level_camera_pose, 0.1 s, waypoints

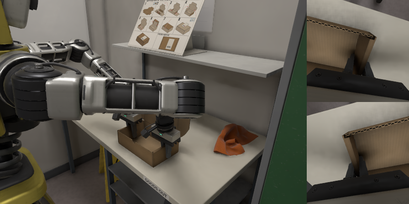R 53 525 721, 8 99 7, -69 0 73, 9. L -96 525 874, 8 100 5, -69 2 72, 21. Base. Camera 550, 0 39 92, 100 0 0
R513631430508599507431500573009 L476631469508600505431502572021 B500500500

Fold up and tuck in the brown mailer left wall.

R513632430507599507431500572000 L475631469508600506431501573014
